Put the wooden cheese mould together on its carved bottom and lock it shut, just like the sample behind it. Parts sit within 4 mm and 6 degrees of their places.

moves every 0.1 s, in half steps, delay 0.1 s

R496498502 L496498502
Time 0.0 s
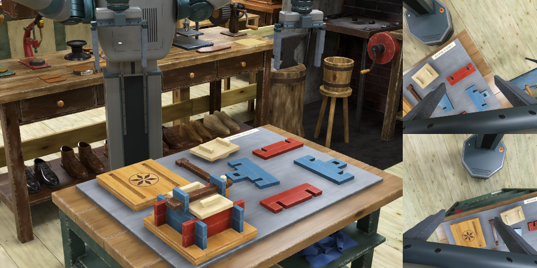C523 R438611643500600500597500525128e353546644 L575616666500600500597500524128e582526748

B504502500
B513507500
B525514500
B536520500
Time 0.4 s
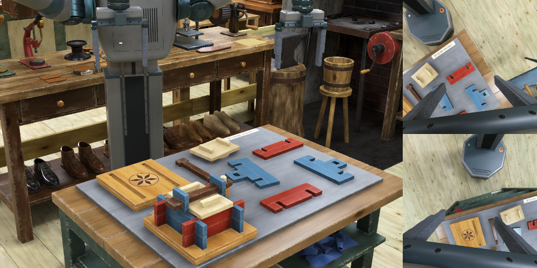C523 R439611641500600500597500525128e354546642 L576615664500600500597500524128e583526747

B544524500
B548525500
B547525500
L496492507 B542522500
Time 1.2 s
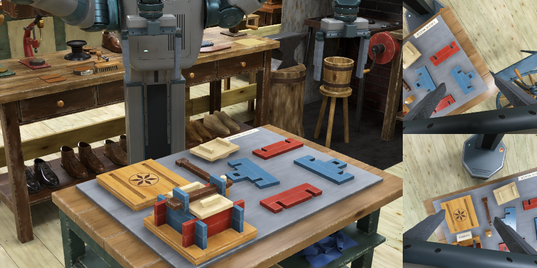C523 R464611614499600500597501525128e378545616 L601617637500600500597500524128e607526721

hold
R496498502
hold
hold
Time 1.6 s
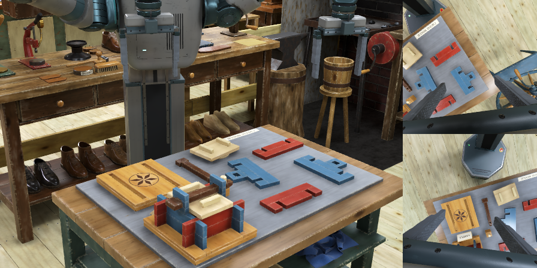C523 R462611616500600500597500525128e378546616 L600616638500600500597500524128e607526721

hold
hold
hold
hold
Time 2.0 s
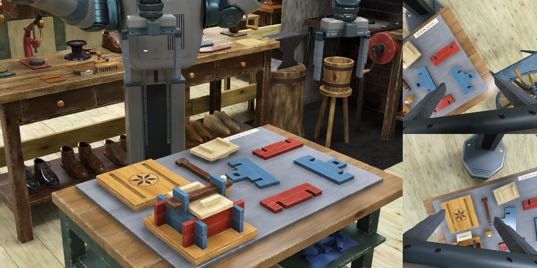C523 R464611615500600500597500525128e379546616 L601616638500600500597500524128e608526720

hold
hold
hold
L498496503
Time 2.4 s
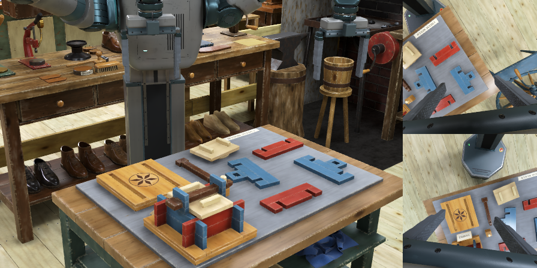C523 R463611615500600500597500525128e379546616 L601616638500600500597500525128e608526720

L500496507500498500500
L506494510498496499500
L513494514498494499500
L519494518498492499500
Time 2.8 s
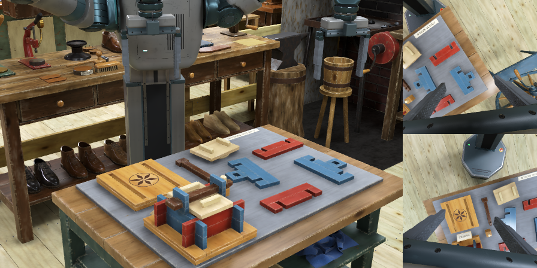C523 R463611615500600500597500525128e379546616 L601616638500600500597500526128e608526721

L527492525497488501500
L531492530497486501500
L537492536497484501500
L540494539497482501500e513510542
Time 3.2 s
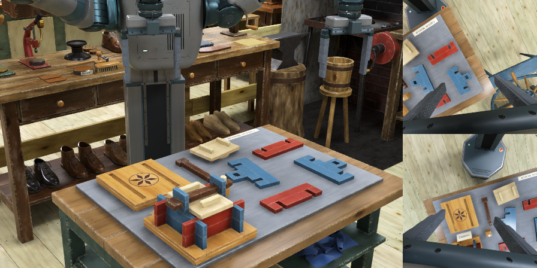C523 R463611615500600500597500525128e379546616 L606615642500600498595501531128e610527725

L543496546496480502500e514512548
L545498550496478502500
L545502554495476504500
L545506558497474505500
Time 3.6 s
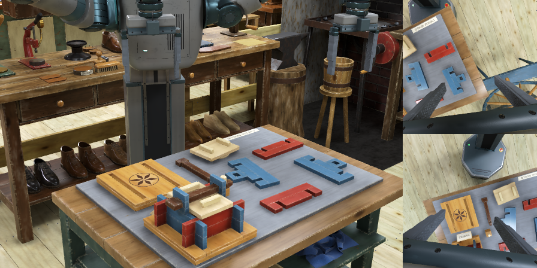C523 R463611615500600500597500525128e378546616 L613615648499600496591503541128e612529733

L544512560496472507500
L541516561498472508500
L538522562497472510500e519544562
L532530560497472510500e519550562
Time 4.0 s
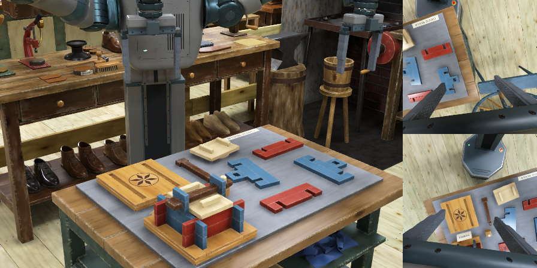C523 R463611615500600500597500525128e378546616 L620617657495600494584508554128e616535744

L526536559497472512500
L517544554496472514500
L510550550498474515500
L501556542497474517500e521584547
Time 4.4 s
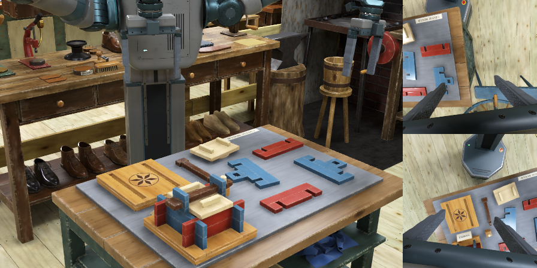C523 R463611615500600500597500525128e378546616 L624623666490599490574514566128e619544755

L492562534499476518500e521592540
L480566526498478520500e521600528
L472570516500482521500e518602520
L460572505500484521500e517608510
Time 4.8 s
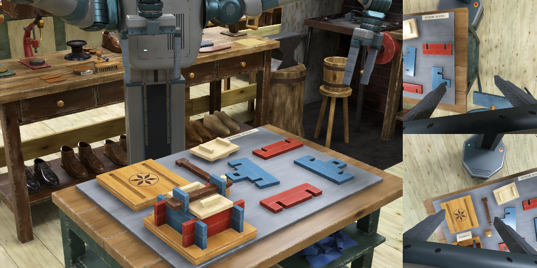C523 R463611615500600500597500525128e378546616 L624633671481597487563522574128e622558763

L448572493501486522500e516612500
L438570483501490522500e515616486
L428568472501492522500e513618473
L421562461501496522500e512620460
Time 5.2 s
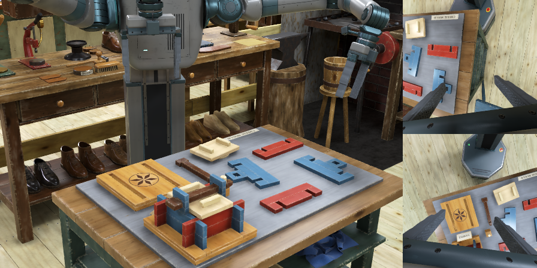C523 R463611615500600500597500525128e378546616 L616644669471595486555529579128e624573764

L413556451501498519500e508612447
L404548442502502517500e504608433
L397542435503504515500e501598422
L391532429502508513500e499588411
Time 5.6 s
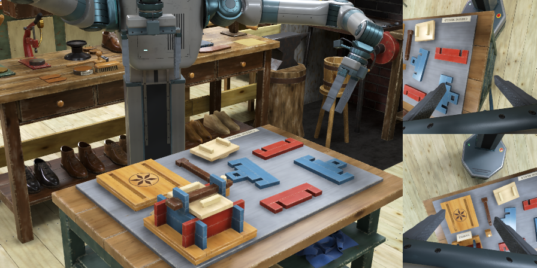C523 R463611615500600500597500525128e378546616 L604653662461591486551533580128e625589758

L388524426503510511500e495576405
L387516425502512508500e493560394
L385508424501514505500e488554389
L386500426502516501500e485540383
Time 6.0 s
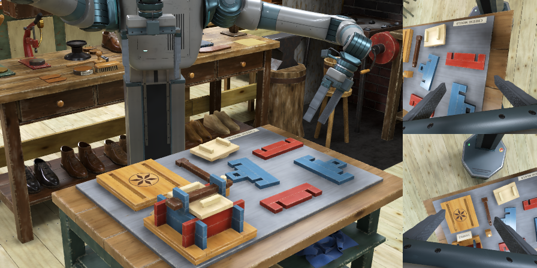C523 R463611615500600500597500525128e378546616 L587658651455589490552535578128e625602744

L386494429503516499500e482530381
L387490432502518497500e479514377
L389486436501518494500e475508376
L395484441502520489500e472496377
